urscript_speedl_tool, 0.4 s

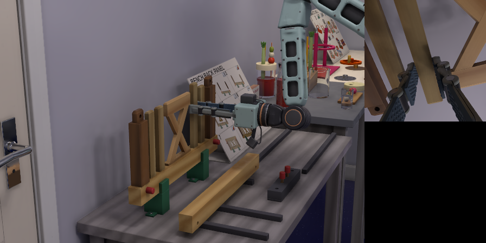R 41 437 1659, -90 0 43, -43 0 -90, 27. Base. Camera 1419, 0 28 96, 100 2 0

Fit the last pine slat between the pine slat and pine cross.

speedl(in_tool([0.025, 0.000, 0.000, 0.00, 0.00, 0.00]), a=5)
rq_move(255)
set_base([0.000, 0.000, 0.000])
